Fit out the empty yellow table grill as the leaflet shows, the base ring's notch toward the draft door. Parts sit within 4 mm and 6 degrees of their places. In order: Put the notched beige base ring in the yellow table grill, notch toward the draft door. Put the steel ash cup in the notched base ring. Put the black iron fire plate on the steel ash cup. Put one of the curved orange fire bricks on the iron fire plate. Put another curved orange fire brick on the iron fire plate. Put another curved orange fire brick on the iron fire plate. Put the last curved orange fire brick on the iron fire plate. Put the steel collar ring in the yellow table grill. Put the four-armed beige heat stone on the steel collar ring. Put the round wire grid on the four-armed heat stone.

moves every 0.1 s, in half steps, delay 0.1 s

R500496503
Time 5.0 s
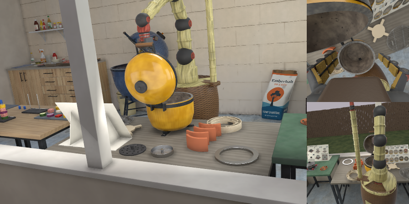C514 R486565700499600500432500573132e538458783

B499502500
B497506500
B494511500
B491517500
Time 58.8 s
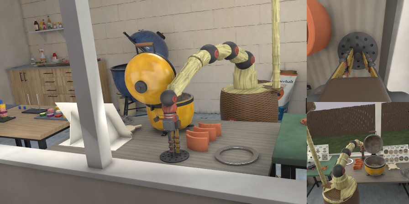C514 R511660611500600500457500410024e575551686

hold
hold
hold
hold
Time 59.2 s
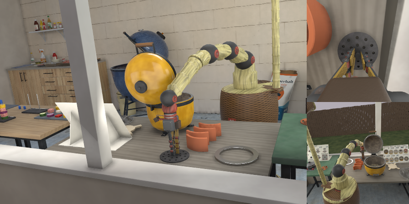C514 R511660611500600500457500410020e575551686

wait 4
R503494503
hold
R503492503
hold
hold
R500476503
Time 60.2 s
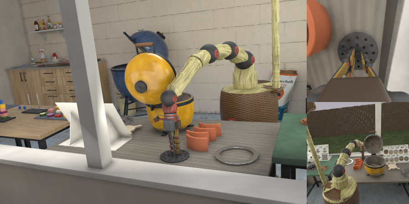C514 R511660611500600500457500410020e575550686

R501456504
R506422503500500503500
R513392507499502504500
R527380513501504507500
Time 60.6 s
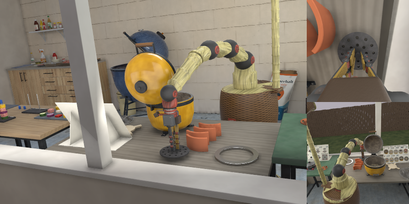C514 R512649612499600500457500410020e577541688

R540382520503506508500
R554394528506508511500
R562400537504508513500
R571410551504506513500
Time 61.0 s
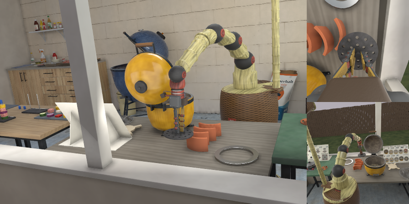C514 R522628617490599503452498412020e589518694

R572418561504506510500
R569426572503506508500
R564432581503506506500
R555436589
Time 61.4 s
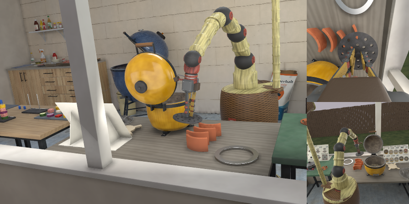C514 R537614631483598504449495414020e602498706

R544440598
R528448607501500499500
R514454613501498496500
R499460615500496492500
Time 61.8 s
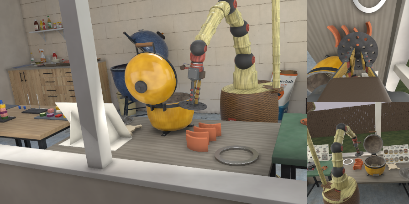C514 R543604652484599504449495414020e611485723

R484464615499494490500
R470470615499494490500
R462474612499494490500
R455480610499494490500
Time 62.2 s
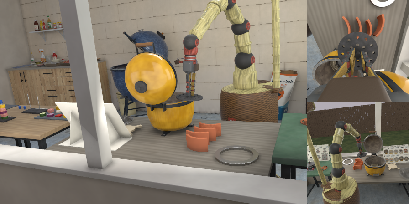C514 R540599672490600502452497412020e613480734

R451484609500494492500
R445490606499494493500
R442498603499496493500
R441516599500498494500
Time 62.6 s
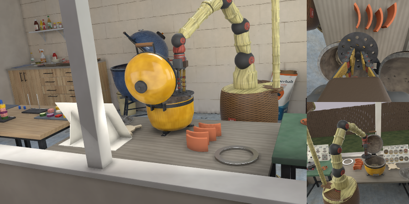C514 R528599696498600499457498410020e608479745

R442534592500498497500
R448556581501498499500
R458574571501498499500
R469590554
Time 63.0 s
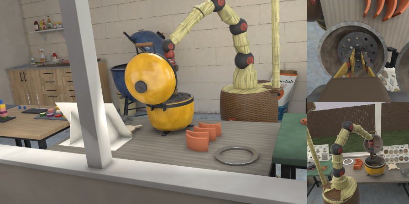C514 R516610713501600499458499409020e597484748

R477598540
R487596524503500503500
R493588513
R499566504501500501500
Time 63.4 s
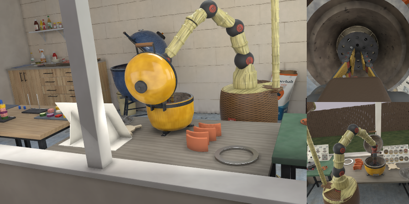C514 R512632719500600500458500409020e586492746

R503544500
R503518500
hold
R503490500
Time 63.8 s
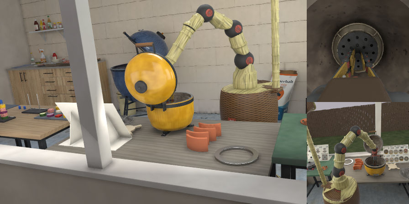C514 R512639719500600500458500409020e583495745

hold
hold
hold
R503492497
R504494496
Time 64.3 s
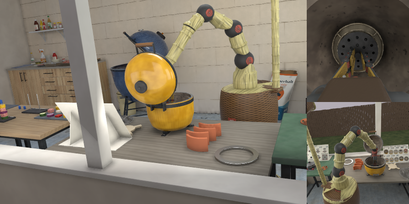C514 R512639719500600500458500409020e583495745

hold
R501492499
hold
hold
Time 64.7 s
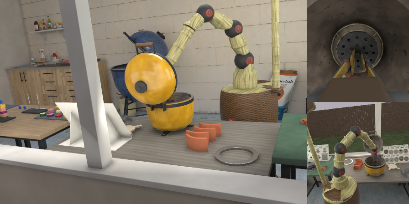C514 R512639719500600500458500409020e582496745

R504494501
R504496501
R503500500
R503502500
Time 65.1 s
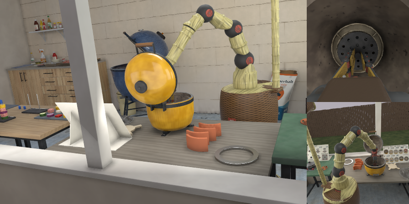C514 R512640719500600500458500409020e582496744

R503504500
R503502500
R503502500
R503502500
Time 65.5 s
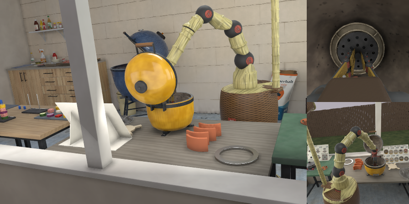C514 R512642719500600500458500409020e581497744

R503502500
R503502500
R503500500
R503492500
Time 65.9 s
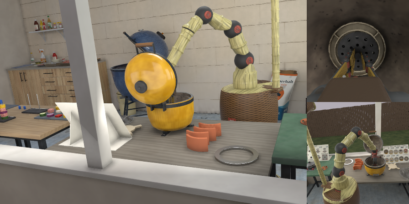C514 R512644719500600500458500409020e580498744

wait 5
R503492500500500500513
R503496500
hold
hold
hold
hold
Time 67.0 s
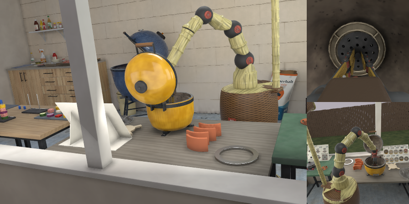C514 R512644719500600500458500409028e580498744

hold
hold
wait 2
R501482501
R503464500
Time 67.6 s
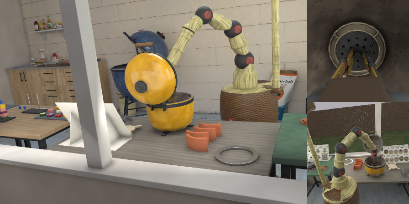C514 R512644719500600500458500409033e580498744

R504438499
R507420493500502500500
R514406477501504501500
R523404460500506503500
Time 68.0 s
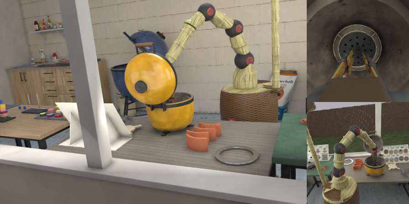C514 R513631718500600500457500410033e588491746

R531410441500510503500
R535420431500512503500
R541432422500512503500
R542440418499512504515
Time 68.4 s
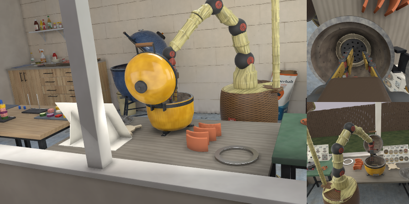C514 R519613706497600501451499413033e600484744

R545452412499514504500
R549464408499514504500
R548478404499514504500
R548490404499514504500
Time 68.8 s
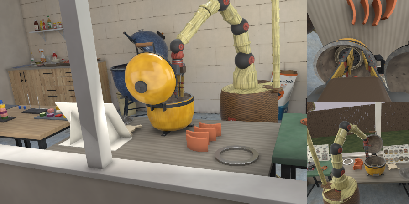C514 R529605687493600501443496418033e607481738

R547504402499512504500
R544510402499512504500
R544516402499510501500
R541520402499510501500
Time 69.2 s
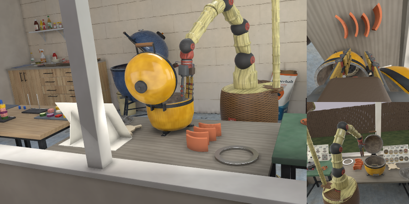C514 R538606666490599502435495424048e608484728

R534526404497508500500
R527530402496506499500
R514536404496502496500
R501542405497498494500
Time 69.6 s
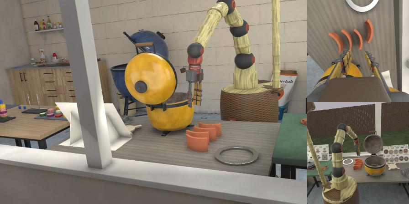C514 R545612645490599502431494428048e606492715

R484552411497494489500
R473560422496490487500
R472570446497490489500
R479570467496492493500
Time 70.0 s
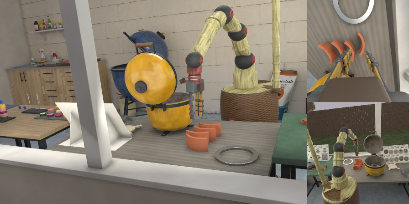C514 R542624626497600502434499424048e597507700

R489558486
R496540499497498500500
R499518504
hold
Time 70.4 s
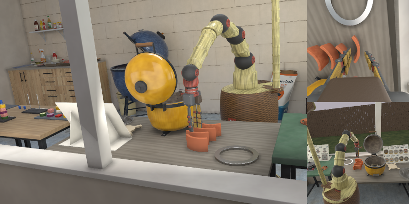C514 R540635623500600501436501423048e594513697

hold
hold
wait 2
R499496504
R497496506
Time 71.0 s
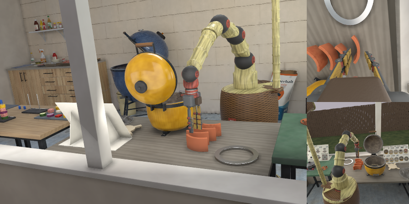C514 R540635623500600500436500423048e594513697

hold
R500496506
hold
hold
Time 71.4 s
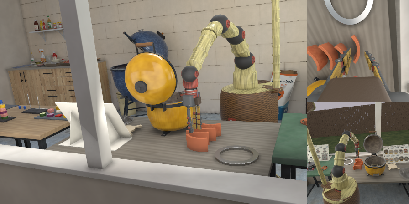C514 R539635624500600500436500423048e594513697

R499512501
R497530500
R499548501
R500552500
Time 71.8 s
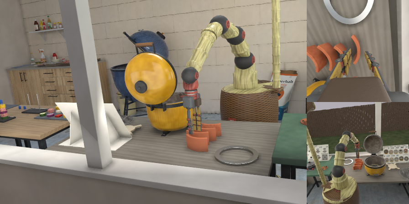C514 R539640623500600501436500423048e592516695

R501550504
R501538504
R501518504
R500504503
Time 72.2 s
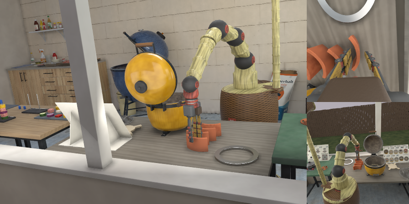C514 R539650623500600501436500423048e591521693

hold
R500496503499500499460
R501496501499500499460
R500496503500500500460
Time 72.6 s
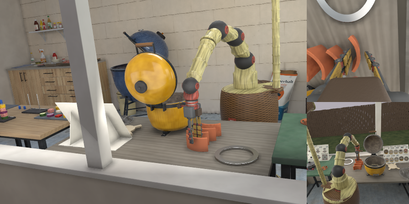C514 R539650623500600500436500423048e590521694

hold
R500496503500500500460
R501496501500500500462
hold
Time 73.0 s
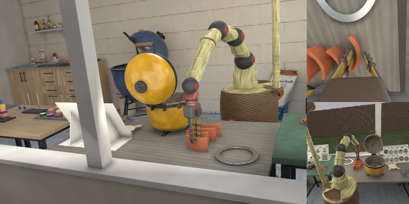C514 R539650623500600500437500423030e590521693

hold
hold
hold
hold
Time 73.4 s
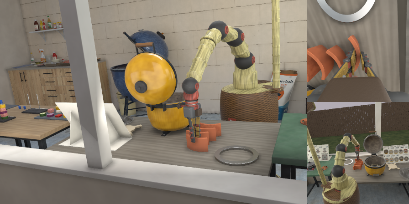C514 R539650623500600501437500423016e590521693

hold
hold
hold
R500480503
R500462503
